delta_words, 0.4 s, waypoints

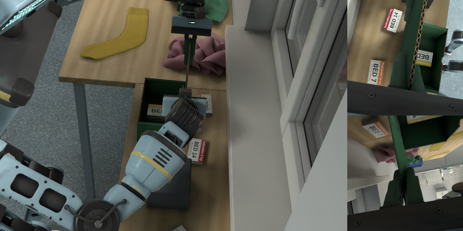R 86 907 948, 5 50 87, -100 1 5, 7. L 95 856 1049, -4 82 -57, -100 0 7, 3. Base. Camera 1070, 4 72 69, 100 -6 0

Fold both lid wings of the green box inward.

R right 0 tipaway 0 close 7 L up 1 away 4 tipaway 0 open 10 B500500500
